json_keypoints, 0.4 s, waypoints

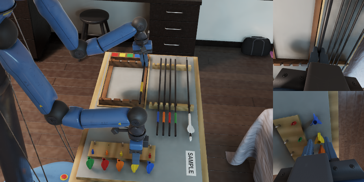R 552 -263 103, -1 1 -100, 1 -100 -1, 32. L 545 328 174, 14 0 -99, 99 0 14, 8. Base. Camera 626 -1285 1229, -6 79 -61, 100 9 1
{"right": {"points": [553.1, -263.8, 223.2, 552.1, -237.1, 103.4, 552.6, -289.0, 103.1]}, "left": {"points": [527.3, 327.4, 292.8, 558.4, 327.7, 176.0, 530.8, 327.7, 172.0]}, "base": [0.0, 0.0, 0.000]}

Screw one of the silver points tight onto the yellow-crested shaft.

{"right": {"points": [553.8, -263.3, 219.9, 552.9, -236.4, 100.1, 553.4, -288.3, 99.7]}, "left": {"points": [527.5, 326.5, 292.7, 554.7, 326.8, 175.4, 534.9, 326.9, 172.5]}, "base": [0.3, -0.1, 0.000]}
